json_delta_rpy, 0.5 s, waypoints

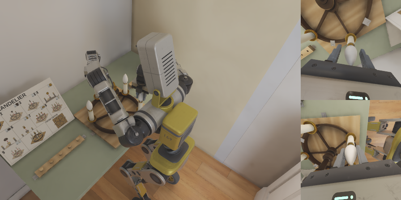R 241 -94 188, 0 1 -100, -98 -18 0, 33. L 531 1 184, 0 0 -100, 70 72 0, 56. Base. Camera -284 627 1147, 36 -57 -74, -79 -61 8

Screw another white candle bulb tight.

{"right": {"position": {"x": -0.1, "y": 0.1, "z": -1.0}, "rotation": {"roll": -0.4, "pitch": -0.3, "yaw": 0.0}, "grip": 0.00}, "left": {"position": {"x": 0.0, "y": -0.2, "z": -0.2}, "grip": 0.00}, "base": {"forward": 0.1, "left": 0.0, "turn_left": 0.0}}
